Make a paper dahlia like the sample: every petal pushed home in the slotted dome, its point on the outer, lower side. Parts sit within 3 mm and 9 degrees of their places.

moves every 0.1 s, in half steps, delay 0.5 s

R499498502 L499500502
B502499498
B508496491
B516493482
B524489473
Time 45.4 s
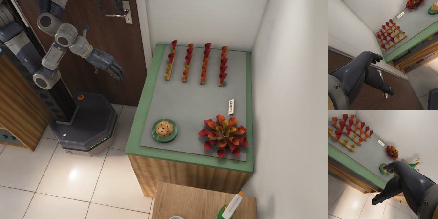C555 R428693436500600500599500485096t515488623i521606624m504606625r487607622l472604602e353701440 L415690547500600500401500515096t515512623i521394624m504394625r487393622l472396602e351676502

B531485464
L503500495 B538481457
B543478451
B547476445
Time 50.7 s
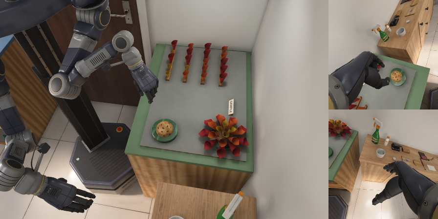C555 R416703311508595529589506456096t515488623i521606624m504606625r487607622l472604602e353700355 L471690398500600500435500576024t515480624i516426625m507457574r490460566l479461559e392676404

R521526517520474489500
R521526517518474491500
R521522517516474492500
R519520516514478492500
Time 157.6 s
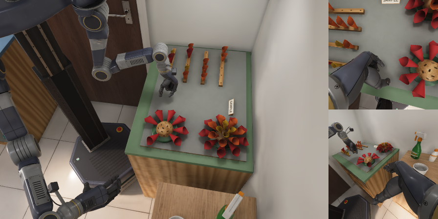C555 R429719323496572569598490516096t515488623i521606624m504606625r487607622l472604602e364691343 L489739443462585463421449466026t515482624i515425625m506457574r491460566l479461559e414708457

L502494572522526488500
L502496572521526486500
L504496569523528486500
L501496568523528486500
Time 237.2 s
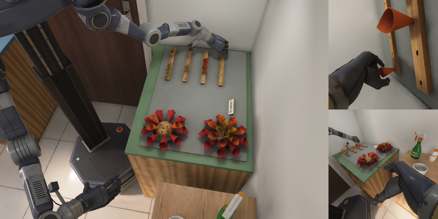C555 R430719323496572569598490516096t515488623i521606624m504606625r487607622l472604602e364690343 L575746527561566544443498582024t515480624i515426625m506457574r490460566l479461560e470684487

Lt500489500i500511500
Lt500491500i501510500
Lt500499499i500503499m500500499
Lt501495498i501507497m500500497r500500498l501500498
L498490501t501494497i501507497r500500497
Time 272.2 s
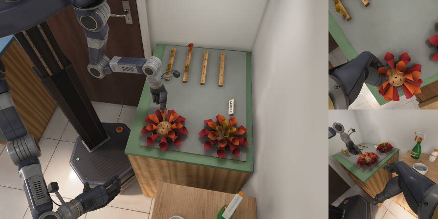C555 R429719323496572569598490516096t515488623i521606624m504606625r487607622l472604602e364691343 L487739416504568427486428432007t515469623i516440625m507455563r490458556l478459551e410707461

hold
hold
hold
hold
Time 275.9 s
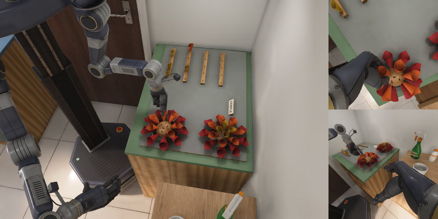C555 R429719323496572569598490516096t515488623i521606624m504606625r487607622l472604602e364691343 L487741413504568427486428432020t515478624i515430625m507455565r490459558l478460552e410707461

L516476521r500500502l500500501
L516480523502502499500
L515488527504508499500
L518492537508514498500
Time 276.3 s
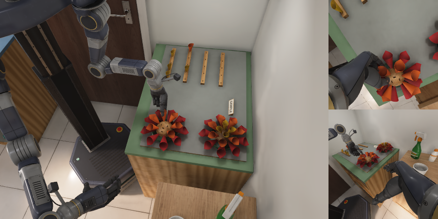C555 R429719323496572569598490516096t515488623i521606624m504606625r487607622l472604602e364691343 L487741414504568427486428432022t515479625i515427625m506457573r490459563l479461558e410707461

L523494548511518495500
L530494558513524495500
L532492566515530494500
L536490575516532492500
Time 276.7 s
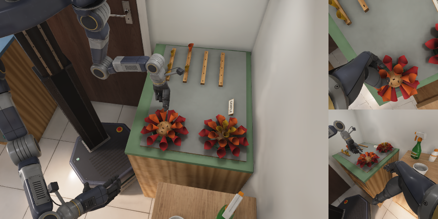C555 R429719323496572569598490516096t515488623i521606624m504606625r487607622l472604602e364691343 L491736419503569427484429432022t515479625i515427625m506457574r490459566l479461560e415708459

L536492582518532491500
L537492585518532491500
L536490590518532491500
L535490594518532491500
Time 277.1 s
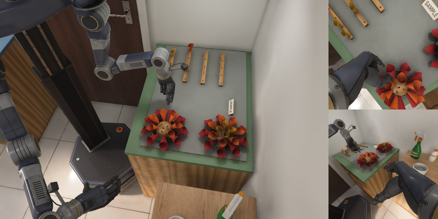C555 R429719323496572569598490516096t515488623i521606624m504606625r487607622l472604602e364691343 L495735428496574433473434430022t515479625i515427625m506457574r490459566l479461560e418708458

L536494596518530489500e532496512
L534494599518530489500
L530496600518530491500
L530498598520532491500
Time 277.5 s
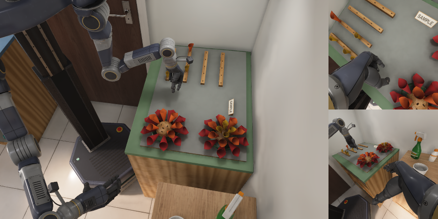C555 R429719323496572569598490516096t515488623i521606624m504606625r487607622l472604602e363691344 L503734446485582445452446431022t515479625i515427625m506457574r490459566l479461560e426709457

L529500596520532489500
L527502594520530489500
L522504593520530489500
L520506592520530489500
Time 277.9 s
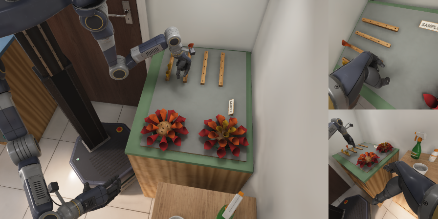C555 R429719323496572569598490516096t515488623i521606624m504606625r487607622l472604602e363691344 L511732468481590461434459438022t515479625i515427625m506457574r490459566l479461560e433708459

L519508588520530489500
L518510584520530489500
L515510579520530489500
L512512569520528491500
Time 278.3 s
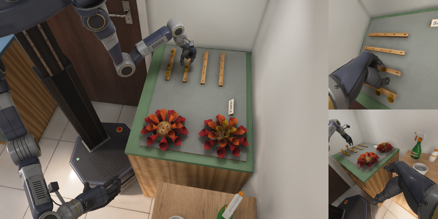C555 R430719323496572569598490516096t515488623i521606624m504606625r487607622l472604602e363691344 L518733490480596479418472450022t515479625i515427625m506457574r490459566l479461560e440707462

L508512560518524491500
L505512552516520492500
L506512546513518493500
L503514536509512496500
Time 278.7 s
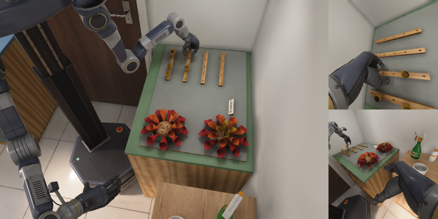C555 R430719323496572569598490516096t515488623i521606624m504606625r487607622l472604602e364691343 L524735513486599500406487470022t515479625i515427625m506457574r490459566l479461560e445705467

L499514529505506497500
L498516523501504498500
L496520524
L495520520
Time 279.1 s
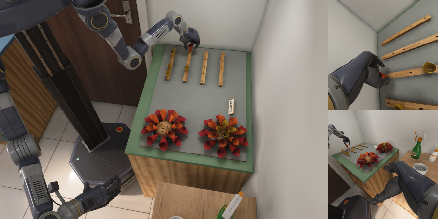C555 R430719323496572569598490516096t515488623i521606624m504606625r487607622l472604602e364691343 L526738525493599513401495484022t515479625i515427625m506457574r490459566l479461560e446704470

L495514514
L496508509
L497506505
L499502502
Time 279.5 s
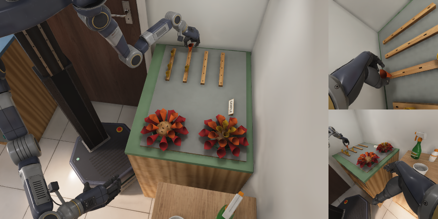C555 R430719323496572569598490516096t515488623i521606624m504606625r487607622l472604602e364691343 L527742533496598518400498491022t515479625i515427625m506457574r490459566l479461560e447703473

hold
hold
hold
hold
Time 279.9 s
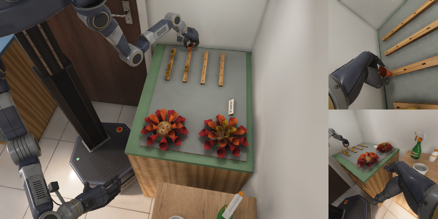C555 R430719323496572569598490516096t515488623i521606624m504606625r487607622l472604602e364691343 L526745536496598518400498491022t515479625i515427625m506457574r490459566l479461560e447703474

hold
L496498499
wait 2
L496498501t500498500i499501500
Lt500489500i500509500
L496498501t500488500i500511500
Lt500489500i501512500
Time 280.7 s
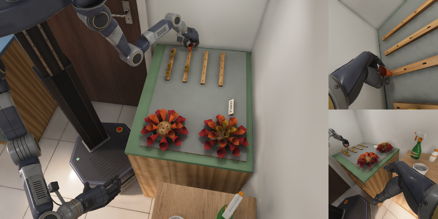C555 R430719323496572569598490516096t515488623i521606624m504606625r487607622l472604602e364691343 L526745536496598518400498491022t515479625i515427625m506457574r490459566l479461560e447703474

Lt500497499i500503499
L498496501t501494497i501507497m500500497r500500498l500500497
L498486501t501492497i501508497r500500497l501500497
L498474501t501490497i501509498m500500497
L498470499t501490498m500500497r500500497l501499497
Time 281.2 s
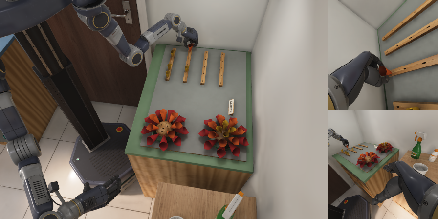C555 R430719323496572569598490516096t515488623i521606624m504606625r487607622l472604602e364691343 L526745536496598518400498491011t515471625i515433626m506457574r490459566l479461560e447703474

L497472495m500500497r500500497
L494476479502504501500i501509498m500500497l500500498
L492478461504510501500m500500497r500500497l500500498
L487474441507520502500
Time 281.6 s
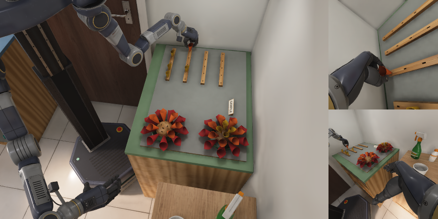C555 R430719323496572569598490516096t515488623i521606624m504606625r487607622l472604602e364691343 L526744536496598518400498491009t515470624i515435625m506456572r490459564l479461558e447703474

L483472426507528504500m500500497r500499497l500499498
L481474420509532504500
L481476418512534505500m500500497l500499498
L479476412512534505500m500499498r499499498
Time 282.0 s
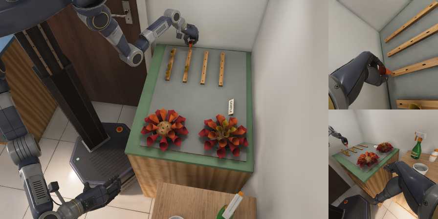C555 R430719323496572569598490516096t515488623i521606624m504606625r487607622l472604602e364691343 L526738533496598519400498493007t515468624i515436625m506456568r490460561l479460555e446704472

L478476409512534505500
L476478403512536505500
L474478399511534503500
L471480398511532503500t500492498i501509498r500499500l500499500
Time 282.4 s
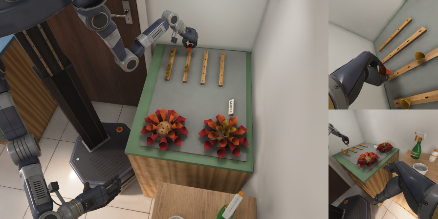C555 R430719323496572569598490516096t515488623i521606624m504606625r487607622l472604602e364691343 L523733519498597526401495511006t515468624i515437625m506456565r491459558l479459552e441706467

L471482398512532505500
L471484398512530505500
L471486398512528505500
L471488398511528503500
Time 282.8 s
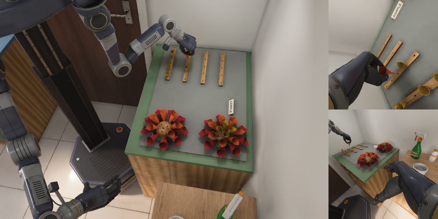C555 R430719323496572569598490516096t515488623i521606624m504606625r487607622l472604602e364691343 L519728499503593535407489536006t515468624i515437625m506455563r490458556l478459551e432708461

L469490397511526503500
L469492397514526505500
L467494399514526505500
L467496399512526505500
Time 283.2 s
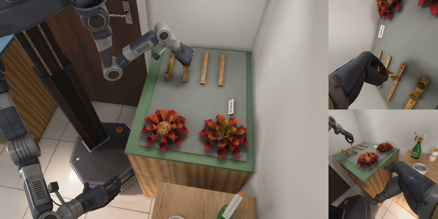C555 R429719323496572569598490516096t515488623i521606624m504606625r487607622l472604602e364691343 L512723473510589544421481558006t515467624i515438625m506455563r490457556l478458551e422709457

L467498399512526505500
L465500400514526505500
L465504400514526507500
L463508400514526507500e564498500
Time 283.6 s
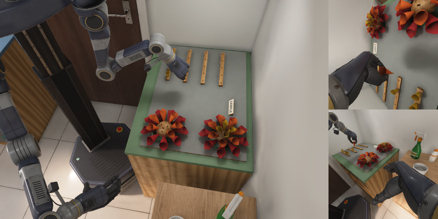C555 R429719323496572569598490516096t515488623i521606624m504606625r487607622l472604602e364691343 L507721453516585549433473569005t515467624i515438625m506455563r490457556l478458551e418708457

L463510400514526507500
L462514404515526509500
L460516403515528510500
L462520409517530510500
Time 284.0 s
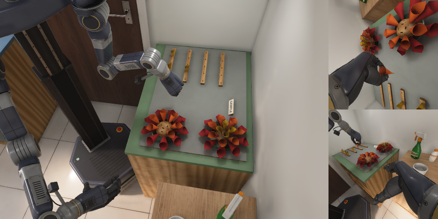C555 R429719323496572569598490516096t515488623i521606624m504606625r487607622l472604602e364691343 L500721430524581554449463578005t515467624i515438625m506455563r490457556l478458551e422709459

L463524415517530510500
L465526429518528512500
L468526442516526512500
L476526455511524510500
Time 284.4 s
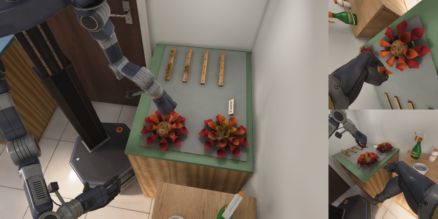C555 R429719323496572569598490516096t515488623i521606624m504606625r487607622l472604602e363691344 L491723405532575558470450581005t515467624i515438625m506455563r490457556l478458551e442707455

L478524464508520508500
L483524475508514506500
L488522487505510505500
L495518497
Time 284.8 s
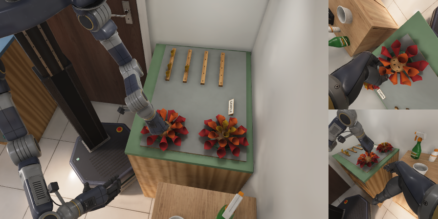C555 R429719323496572569598490516096t515488623i521606624m504606625r487607622l472604602e363691344 L484728389538569561489438578005t515467624i515438625m506455563r490457556l478458551e451703447

L500512506
L503506510
L502502508
hold
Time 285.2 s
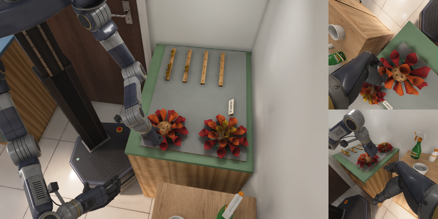C555 R429719323496572569598490516096t515488623i521606624m504606625r487607622l472604602e363691344 L480734380543567561505431572005t515467624i515438625m506455563r490457556l478458551e454700440

L499500502
hold
L499500502
hold
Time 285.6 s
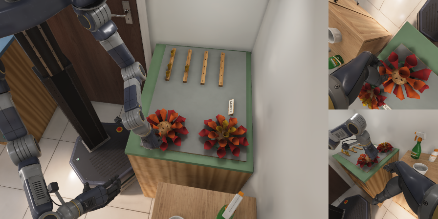C555 R429719323496572569598490516096t515488623i521606624m504606625r487607622l472604602e363691344 L479737380544567560507431572005t515467624i515438625m506455563r490457556l478458551e453701441

hold
hold
hold
L501500502
L501500504
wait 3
L499500504496500501500
